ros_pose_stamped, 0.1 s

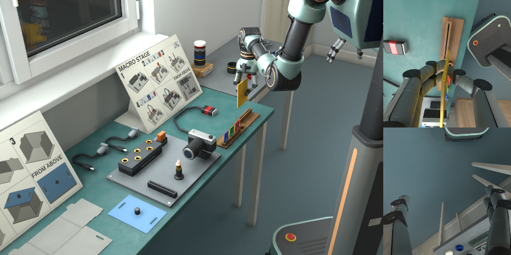R 478 -201 938, 0 1 -100, 0 100 1, 126, tips 0 -75 146, 12 74 147, -12 74 147. L 418 276 864, -10 5 -99, -68 -74 3, 0, tips 0 7 145, 12 -7 146, -12 -7 146. Base. Camera -1087 885 1744, 81 -21 -55, -25 -97 0
right_pose: {position: {x: 0.4784, y: -0.2013, z: 0.9378}, orientation: {x: 0.000, y: -1.000, z: -0.003, w: 0.001}}
right_gripper: {position: 0.1261}
right_thumb: {thumb_x: 0.0000, thumb_y: -0.0749, thumb_z: 0.1456}
right_index: {index_x: 0.0115, index_y: 0.0736, index_z: 0.1467}
right_middle: {middle_x: -0.0115, middle_y: 0.0736, middle_z: 0.1467}
left_pose: {position: {x: 0.4180, y: 0.2760, z: 0.8638}, orientation: {x: -0.930, y: 0.363, z: 0.058, w: 0.006}}
left_gripper: {position: 0.0000}
left_thumb: {thumb_x: 0.0000, thumb_y: 0.0066, thumb_z: 0.1447}
left_index: {index_x: 0.0115, index_y: -0.0071, index_z: 0.1463}
left_middle: {middle_x: -0.0115, middle_y: -0.0074, middle_z: 0.1460}
base: {forward: 0.0000, left: 0.0000, turn_left: 0.000}

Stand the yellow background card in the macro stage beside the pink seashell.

right_pose: {position: {x: 0.4792, y: -0.1968, z: 0.9384}, orientation: {x: 0.000, y: -1.000, z: -0.001, w: 0.001}}
left_pose: {position: {x: 0.4188, y: 0.2801, z: 0.8622}, orientation: {x: -0.930, y: 0.364, z: 0.057, w: 0.004}}
left_thumb: {thumb_x: 0.0000, thumb_y: -0.0177, thumb_z: 0.1296}
left_index: {index_x: 0.0115, index_y: 0.0127, index_z: 0.1365}
left_middle: {middle_x: -0.0115, middle_y: 0.0103, middle_z: 0.1367}
base: {forward: 0.0033, left: 0.0344, turn_left: 0.026}
